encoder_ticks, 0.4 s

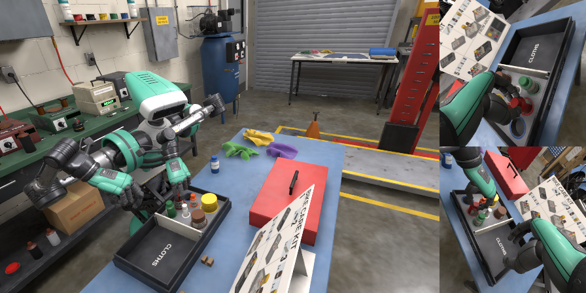R joints 13 89 49 100 114 -97 -21, 450 -413 195, 1 0 -100, 77 64 1, 34, tips 15 22 125, 24 72 126, 7 71 125, -10 40 66, -21 39 60. L joints 140 -5 -93 89 86 -71 67, 457 -223 89, 0 4 -100, -85 53 3, 15, tips 15 -29 124, 24 -59 125, 6 -60 125, -10 -43 56, -22 -42 51. Torso joints 88. Base. Camera 986 -666 663, -51 70 -49, 82 57 -5
2196,3058,2606,3184,3340,949,1808,34,15,22,125,24,72,126,7,71,125,-10,40,66,-21,39,60,3636,1989,993,3058,3023,1239,2805,15,15,-29,124,24,-59,125,6,-60,125,-10,-43,56,-22,-42,51,88,0,0,2048

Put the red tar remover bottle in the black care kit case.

2196,3058,2606,3184,3341,949,1807,34,15,22,125,24,72,126,7,71,125,-10,40,65,-21,39,59,3635,1990,992,3062,3020,1240,2808,0,16,-46,119,23,-51,122,6,-49,121,-11,-42,56,-21,-41,52,88,0,0,2048
